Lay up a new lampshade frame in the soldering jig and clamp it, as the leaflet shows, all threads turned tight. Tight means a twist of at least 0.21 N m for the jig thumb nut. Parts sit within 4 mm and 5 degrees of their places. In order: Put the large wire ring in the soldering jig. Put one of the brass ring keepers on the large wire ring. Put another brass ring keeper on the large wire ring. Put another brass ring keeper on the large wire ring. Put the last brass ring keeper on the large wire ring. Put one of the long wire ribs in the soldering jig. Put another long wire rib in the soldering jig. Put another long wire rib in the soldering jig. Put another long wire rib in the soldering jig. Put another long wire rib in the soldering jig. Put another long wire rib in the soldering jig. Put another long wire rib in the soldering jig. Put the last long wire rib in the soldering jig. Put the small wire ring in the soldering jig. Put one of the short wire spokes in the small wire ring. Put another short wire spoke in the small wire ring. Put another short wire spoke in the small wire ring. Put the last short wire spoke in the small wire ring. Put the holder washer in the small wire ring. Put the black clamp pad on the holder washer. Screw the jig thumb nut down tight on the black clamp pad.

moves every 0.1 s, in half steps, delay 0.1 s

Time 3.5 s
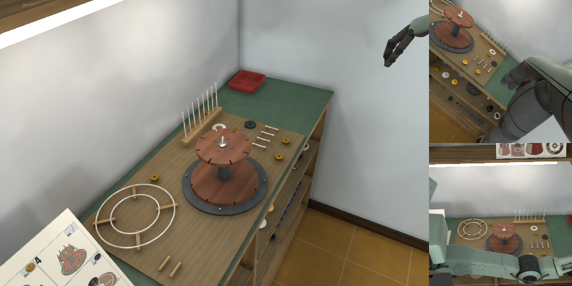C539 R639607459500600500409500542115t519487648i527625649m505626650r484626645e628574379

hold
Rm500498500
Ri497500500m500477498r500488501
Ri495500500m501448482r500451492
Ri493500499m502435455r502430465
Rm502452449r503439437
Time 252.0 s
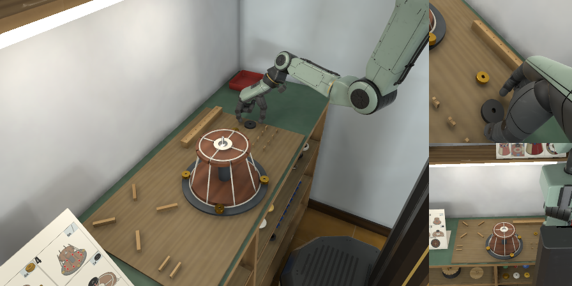C539 R529687510499600491402501519039t520516649i520596650m508552589r487548580e605619442

R500516500
R500510500
hold
hold
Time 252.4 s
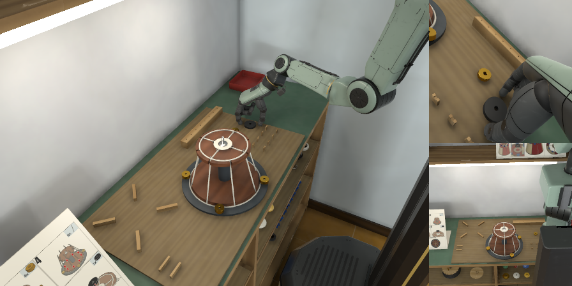C539 R529688510499600491402500519038t520516649i520596650m508552589r487548580e605619442

Rt500502500i500497500
Rt500505500i500495500
hold
Rt500505500i500495500
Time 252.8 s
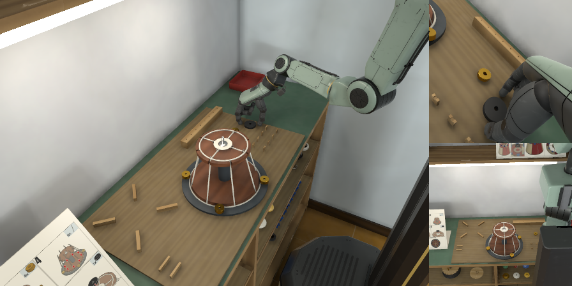C539 R528688510498600491402500519034t520519649i520594650m508552589r487548580e605619442

Rt500504500i500495500
Rt500504500i500495500
Rt500504500i500495500
Rt500504500i500494500
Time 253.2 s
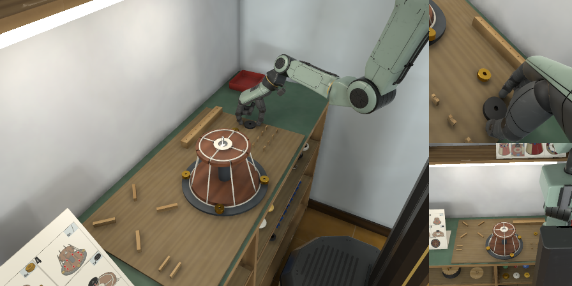C539 R528688510498600491402500519029t519524649i520591650m508552589r487548580e605619442

Rt500504500
Rt500504500i500493500
Rt500504500
Rt500502499i500495499
Rt500505498i501492498m500500497r500500497
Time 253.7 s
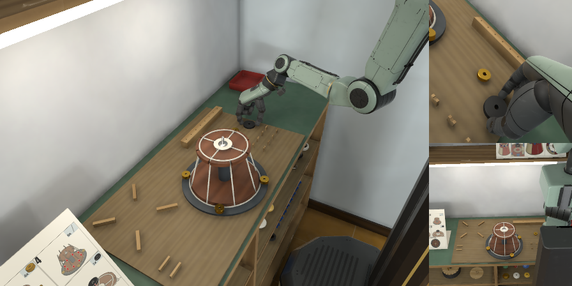C539 R528688510498600491402500519025t520527649i519589651m508552589r487548580e605619442

Rt500507498i501490498m500500496r500500496
hold
Ri501492499m500500496r500500496
Rt501507499m500500496
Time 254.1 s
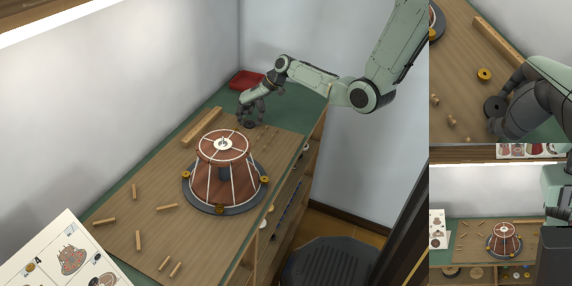C539 R528688510498600491402500519024t519527648i519588650m508552585r487548576e605619442

Rm500500496r500500497
Rm500500496r500501497
R501502498
R501496498m500500496r500501497
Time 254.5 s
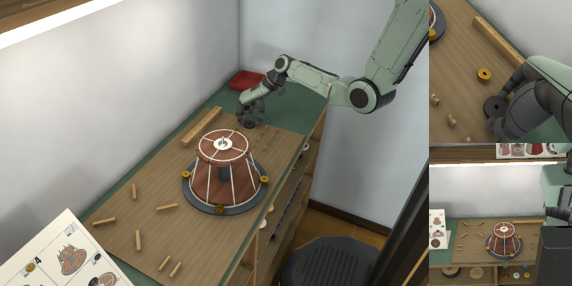C539 R528688510499600491402500519024t520527648i519588650m508552580r487549572e605619442

R502488500
R500484500m500501497r500501497
R500482500
R500482500
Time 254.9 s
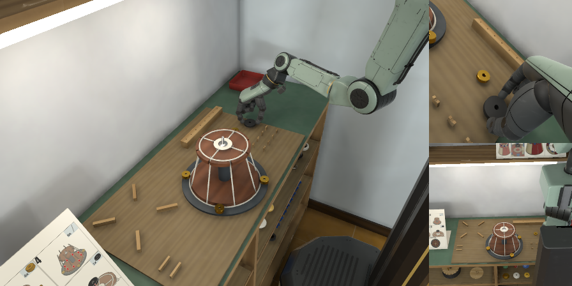C539 R529685510499600491402501519024t520527648i519587650m508553576r487550569e605619442

R500486500m500501499r500502499
R500492500
hold
hold
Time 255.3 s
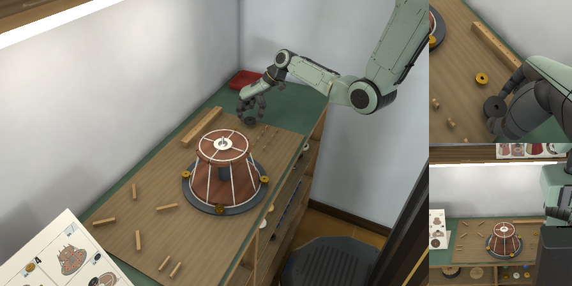C539 R529683510499600491402501519025t520527648i519587650m508554575r487552567e605619442

R494476485500498500500
R485452467500496500500
R478442444500494500500
R473440426500492500500
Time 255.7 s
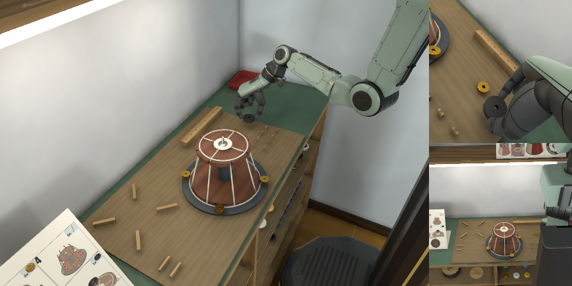C539 R526675503499600491401501516025t520527648i520587650m508554575r487552567e607620438

R470438421500490500500
R468438421498492500500
R469436423498494500500
R471436423498494500500
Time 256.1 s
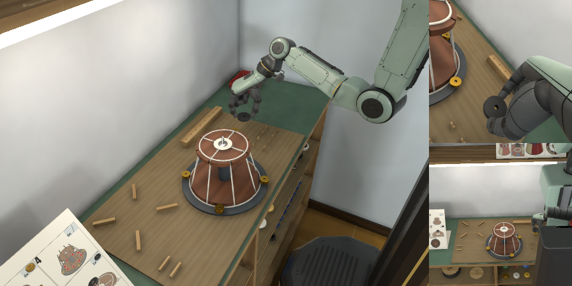C539 R519661486500600492401501511025t520527648i520587650m508554575r487552567e609621432

R470438421498494500500
R470440419498494500500
R469440417498494500500
R467442417498492500500
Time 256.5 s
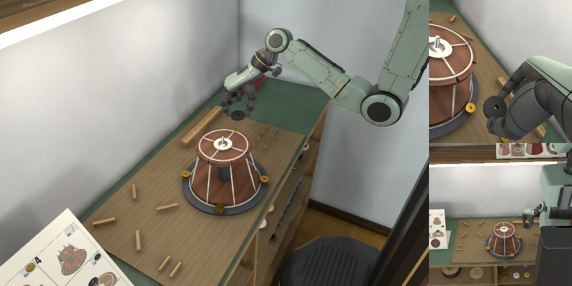C539 R513647468500600492400500506025t520527648i520587650m508554575r487552567e609621430

R467448416498490500500
R468452413498490499500
R467458409498488499500
R467468407498486500500
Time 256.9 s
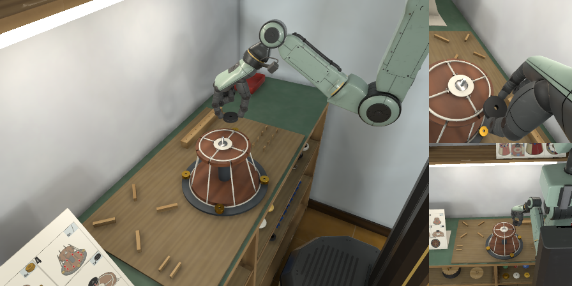C539 R506637449501600492400501499025t520527648i520587650m508554575r487552567e605620430

R471484415498484500500
R476500428496484501500
R487518458496488501500
R497530486
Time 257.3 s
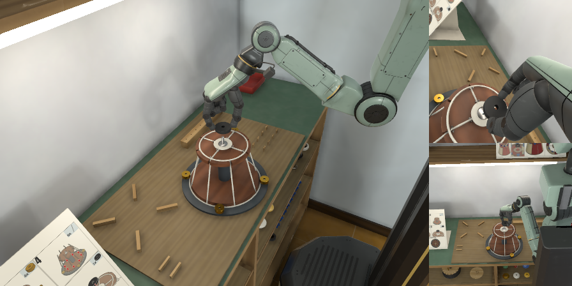C539 R501636434502600492401501488025t520527648i520587650m508554575r487552567e602620429

R500524500
hold
hold
hold
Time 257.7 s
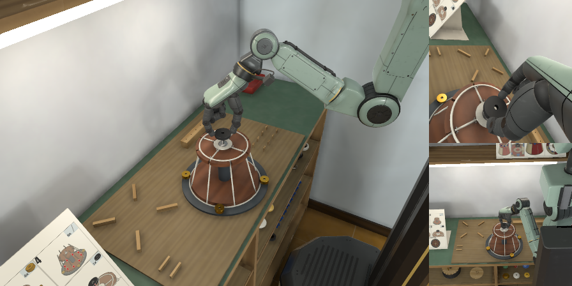C539 R501639434502600491401501488025t520527648i520587650m508554575r487552567e604620429

R500504500
R500510500502500501500
R500512500
R500512500
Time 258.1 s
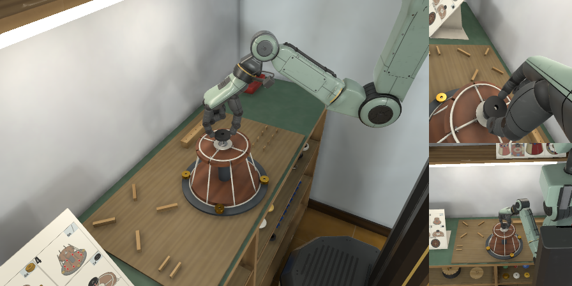C539 R500641434501600492401500488025t520527648i520587650m508554575r487552567e605620429

R500514500
R500516500
R500514500
R500514500
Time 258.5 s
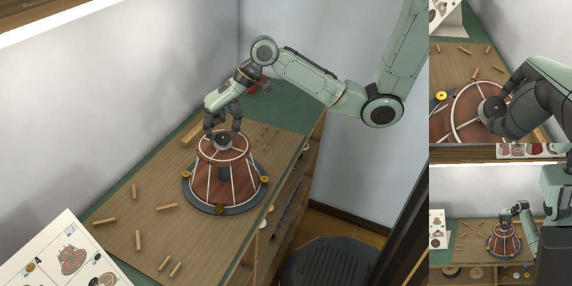C539 R500644434501600492401500488025t520527648i520587650m508554575r487552567e606621429

R500516500
R500514500
R500508500
hold
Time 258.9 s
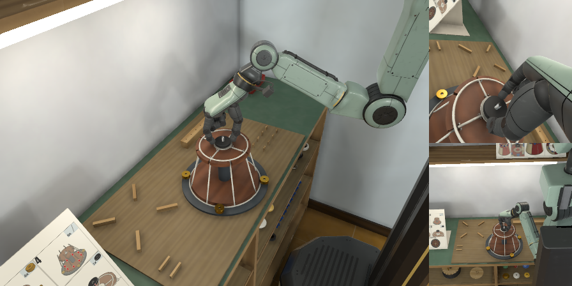C539 R500647434501600492401500488025t520527648i520587650m508554575r487552567e607621428

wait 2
Rt500506499i501494499
Rt500502500i500498500
Rt500499500i500501500
hold
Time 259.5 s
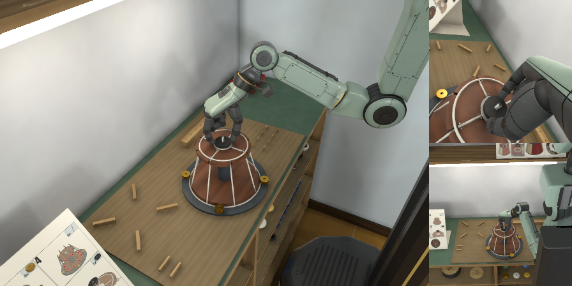C539 R500647434501600492401500488026t520526648i519588650m508554575r487552567e607621428

Rt500499500i500501500
Rt500499500i500501500
Rt500497500i500503500
Rt500494500i500505500m500499504r500498503
Ri500504500m500498508r500497507
Rt500496500i500502500m500498509r500497508
Rm500499508r500498508
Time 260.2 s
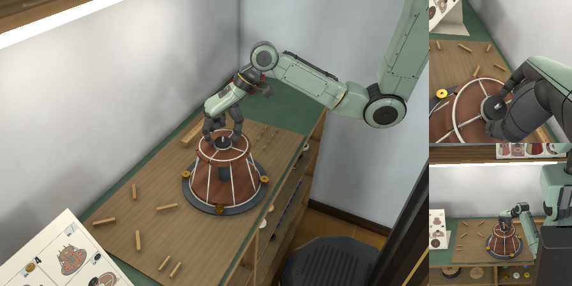C539 R500647434501600492401500488034t519520648i519594650m508552581r487550572e607621428

Rm500501506r500499505
R500496500m500501504r500500503
R500484500m500501503r500500502
R500472500
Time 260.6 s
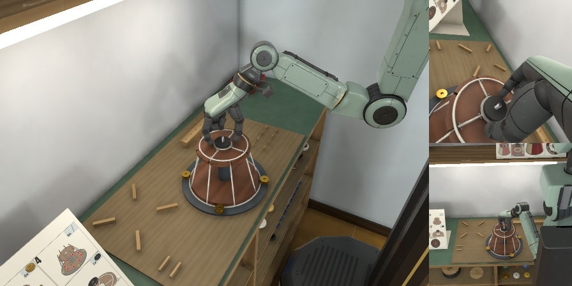C539 R500646434501600492401500488035t520519648i519594650m508553588r487548579e607621428

R500466500m500500501
R500470500
R500482500
hold
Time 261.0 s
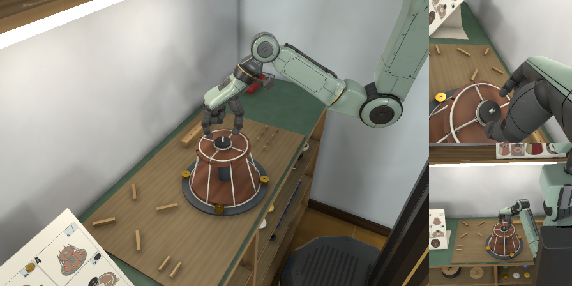C539 R500640434501600492401500488035t520519648i519594650m508553590r487548580e605620429

hold
hold
Rt500496501i501505501m500500505
Rt500487502i504512502m499502524
Rt500476501i507523501m498526549
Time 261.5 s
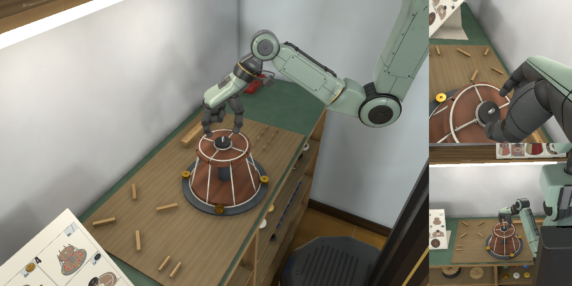C539 R500640434501600492401500488042t519514650i521599651m508552597r487548580e604620429

Rt500474498i508522499m500564552
Rt500481497i507518497m501562534
Ri505509498m502546512
Rm501521501
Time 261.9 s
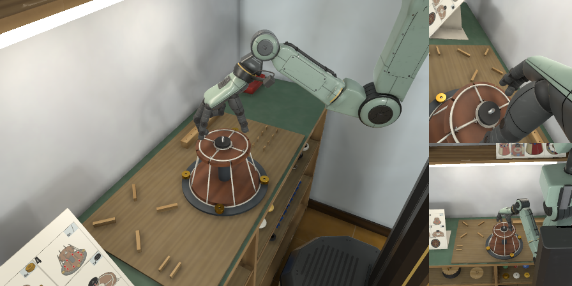C539 R500640434501600492401500488113t519488648i530624650m508616650r487548580e604620429

hold
R499498504t500501500i500496500m500498499
R502496526t500505501i500493500m500491499
R504494550500500502500t500508501i500491500m500489500
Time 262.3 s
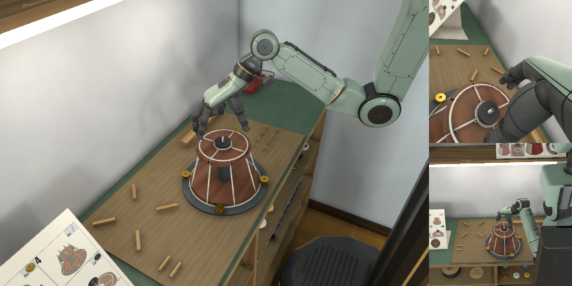C539 R501639436501600492401500488112t520489648i531620650m508620650r487548580e604620429

R505498569500498502500t500510501i500490500m500489500
R506506575502494501500t500511500i500490500m500489500
R509514576502490501500t500511500i500489500m500489500
R511520576502488501500t500511500i500489500m500489500
